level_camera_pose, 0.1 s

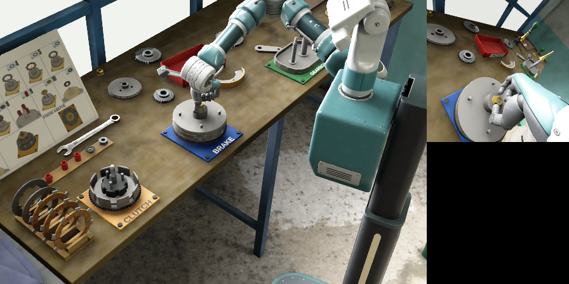R -3 1089 1371, -1 100 0, 21 0 98, 14, tips 17 27 106, 17 68 108, 7 43 74, -10 40 66, -21 39 59. Base. Camera 2044, 2 67 74, 100 -3 0
R499772593499600500521500598014t500500500i500500500m500500500r500500500l500500500 B500500500

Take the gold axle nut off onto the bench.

R499772593500600500564500577015
